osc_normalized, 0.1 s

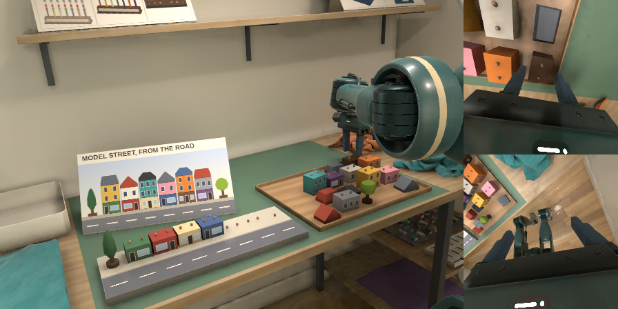R 347 -262 1098, 1 12 -99, -12 -99 -12, 110. L 615 35 848, 0 1 -100, 97 23 0, 55. Base. Camera -555 619 1290, 94 -13 -32, -16 -98 -7

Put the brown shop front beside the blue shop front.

[0.000, 0.000, 0.000, 0.000, 0.000, 0.000, -1.00, 0.000, 0.000, 0.000, 0.000, 0.000, 0.000, 0.00, 0.000, 0.000, 0.000]
